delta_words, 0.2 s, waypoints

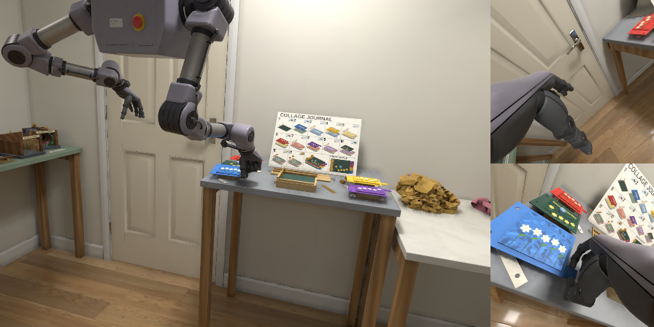R 29 377 1277, 0 100 1, 37 -1 93, 8, tips 15 28 109, 22 59 109, 5 43 73, -11 40 64, -27 37 58. L -514 184 1510, 0 100 0, -42 0 -91, 96, tips 15 12 123, 26 -105 124, 5 -106 125, -16 -106 122, -40 -102 103. Base. Camera 400, 2 24 97, 100 -7 0

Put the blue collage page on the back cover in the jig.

R up 25 tipaway 0 close 8t501505498i500497498m500500496r500501496l500502496 L away 1 B500500500
